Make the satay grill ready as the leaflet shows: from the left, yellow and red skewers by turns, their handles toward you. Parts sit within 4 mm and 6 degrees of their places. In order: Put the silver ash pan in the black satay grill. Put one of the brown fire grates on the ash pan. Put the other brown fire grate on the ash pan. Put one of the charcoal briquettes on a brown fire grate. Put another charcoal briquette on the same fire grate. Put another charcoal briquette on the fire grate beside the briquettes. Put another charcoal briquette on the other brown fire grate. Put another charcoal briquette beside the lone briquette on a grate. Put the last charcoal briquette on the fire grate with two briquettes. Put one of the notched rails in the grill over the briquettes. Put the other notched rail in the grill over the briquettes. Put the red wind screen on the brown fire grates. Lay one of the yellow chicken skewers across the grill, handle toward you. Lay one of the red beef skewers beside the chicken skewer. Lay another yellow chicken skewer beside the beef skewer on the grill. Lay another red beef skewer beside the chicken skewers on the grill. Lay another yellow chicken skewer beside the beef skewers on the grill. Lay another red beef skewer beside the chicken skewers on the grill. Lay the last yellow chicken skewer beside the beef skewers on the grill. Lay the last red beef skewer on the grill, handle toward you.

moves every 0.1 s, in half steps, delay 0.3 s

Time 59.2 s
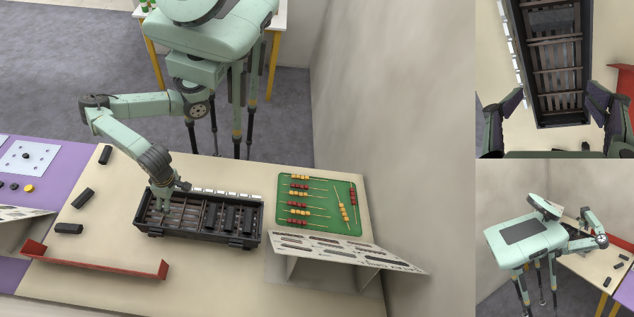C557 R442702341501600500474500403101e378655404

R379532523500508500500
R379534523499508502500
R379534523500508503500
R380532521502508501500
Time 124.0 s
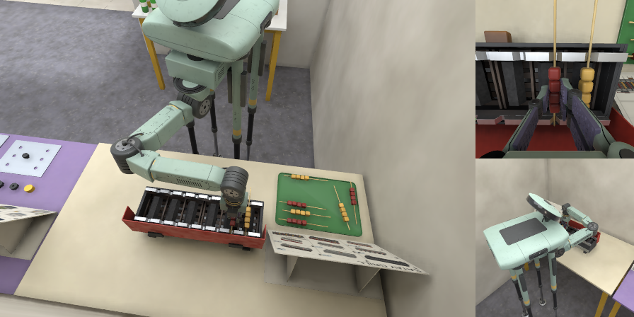C557 R499714331500600500599500487017e415666362

R500500500500500500515
R500500500500500500505
hold
hold
R500488500
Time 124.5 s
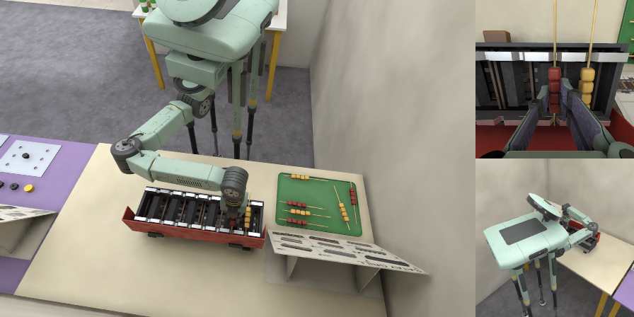C557 R499714331500600500599500487021e415666362

R500464500
R509436502500506500500
R520414503500514500500
R544420509500528500500
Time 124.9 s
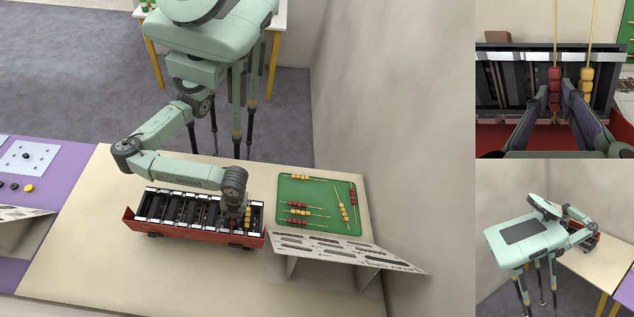C557 R498711331500600500599500487022e415664362

R570450514500546500500
R591494517500558500500
R598528517500562500500
R595552518500562500500
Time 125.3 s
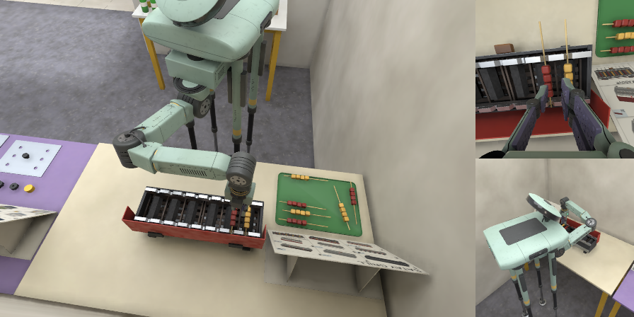C557 R505697332500600500596500472023e420656362

R599562519501566498500
R601566520500568497500
R605568521498570499500
R602566521498568499500
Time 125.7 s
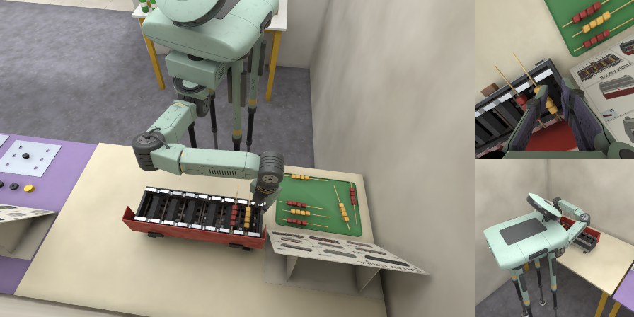C557 R525703336499600500574501433023e436653357

R601566520498566499500
R599566519498566499500
R597564519500564497500
R583554516500554497500
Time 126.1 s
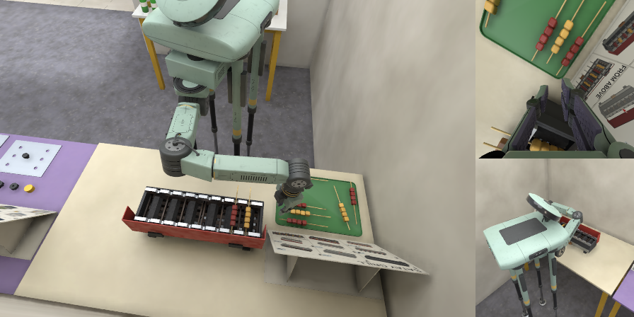C557 R547717340499600500532500405022e455655354

R560540511498540499500
R536524505498522499500
R516512502498510499500
hold
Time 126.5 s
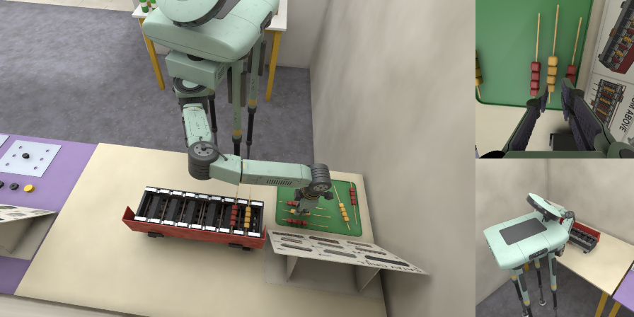C557 R566729344499600500488500401023e477661355

hold
R495508504
R494520505500498500500
R495532504
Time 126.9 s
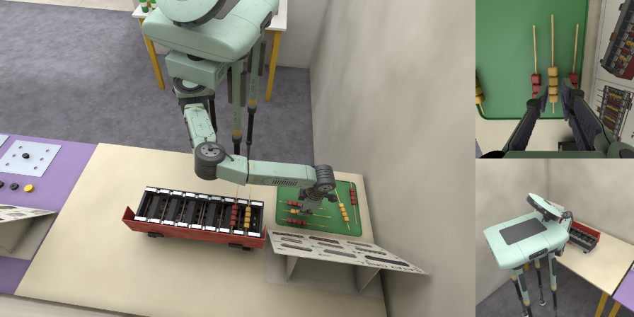C557 R568731344500600500483500401023e479662355

R499538502
R500536500
R500528500
R500516500
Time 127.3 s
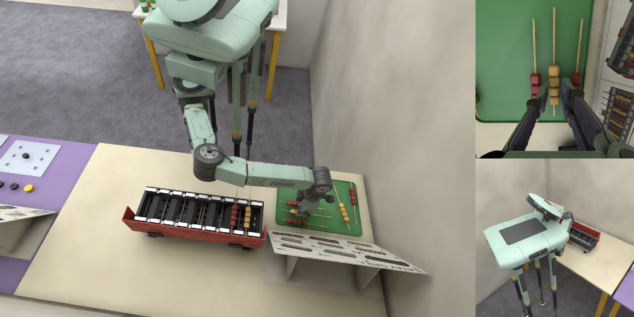C557 R567735345500600500484500401023e478663354

hold
hold
hold
R500500500500500500492
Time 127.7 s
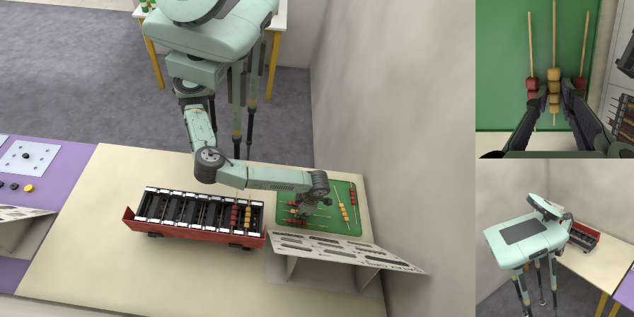C557 R567740345500600500484500401022e479666354

hold
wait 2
R500488500
R500466500500500500496
R496436499500498500500
